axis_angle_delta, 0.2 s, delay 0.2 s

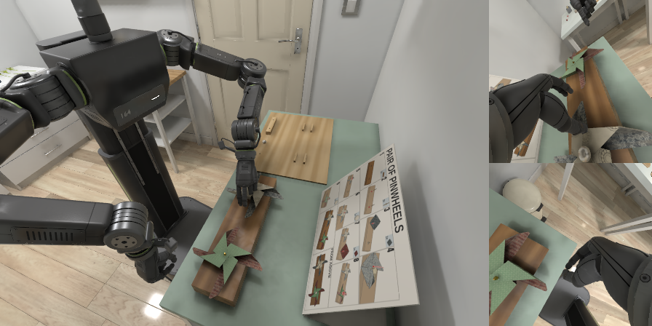R 461 -279 880, -2 60 -80, 3 -80 -60, 0, tips 13 33 102, 14 47 103, 5 37 62, -8 34 55, -18 33 49. L 495 1 875, 2 -3 -100, -51 86 -4, 64, tips 13 -2 105, 20 -77 105, 5 -80 105, -8 -34 55, -18 -33 50. Base. Camera 782 -376 1438, -43 60 -67, 84 54 -6

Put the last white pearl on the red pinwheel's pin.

right position: -2.6 -1.6 2.4; rotation: -0.05 -0.14 -0.99 1.3; gripper: 0.8; thumb: -0.1 -0.8 0.2; index: -0.1 0.7 0.2; middle: 0.0 0.0 0.0; ring: 0.0 0.0 0.1; little: 0.0 0.0 0.1
left position: -4.5 12.5 -0.2; rotation: 0.06 0.08 1.00 4.5; gripper: 3.1; thumb: 0.0 -1.5 0.0; index: 0.0 1.5 0.0; middle: 0.0 1.9 0.0; ring: 0.0 0.1 -0.1; little: 0.1 0.0 0.0
base: 0.0 0.0 0.0
